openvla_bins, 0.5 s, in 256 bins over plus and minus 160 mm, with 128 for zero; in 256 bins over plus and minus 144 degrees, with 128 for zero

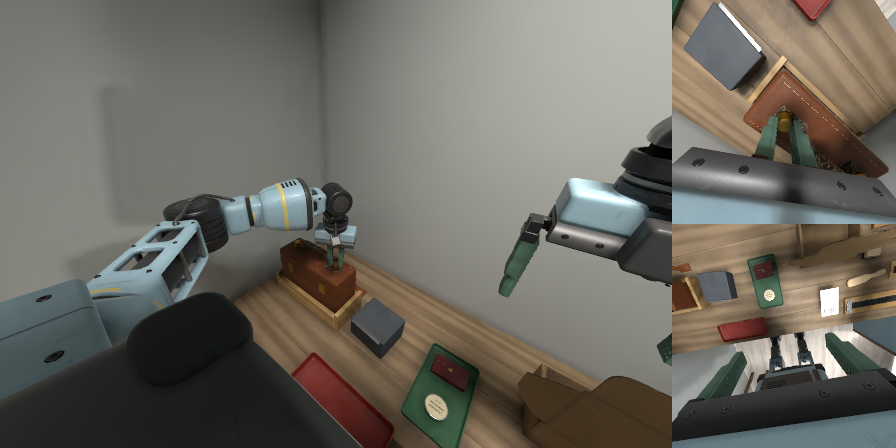R 243 87 222, 0 86 51, 78 32 -53, 110. L 0 115 681, 0 86 51, -98 -11 19, 19. Base. Camera 657, 0 -86 -51

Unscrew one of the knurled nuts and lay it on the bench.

128 128 128 128 128 128 255 128 128 128 128 81 100 0 128 128 128
